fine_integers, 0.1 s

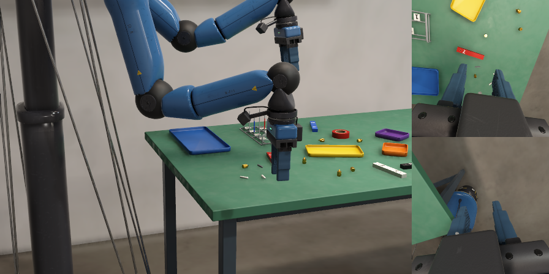R 406 -439 134, 0 0 -100, -15 -99 1, 39. L 627 9 301, 11 -8 -99, -1 -100 8, 43. Base. Camera -146 -1696 612, 27 92 -28, 96 -28 0
40599,-43916,13353,31276,-2383,-23,3877,62667,866,30101,30526,-143,1730,4277,0,0,0

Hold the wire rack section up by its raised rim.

41216,-38981,13321,31143,-3745,-30,1673,62178,5420,27269,30523,-123,1306,2117,-6,-7,-4
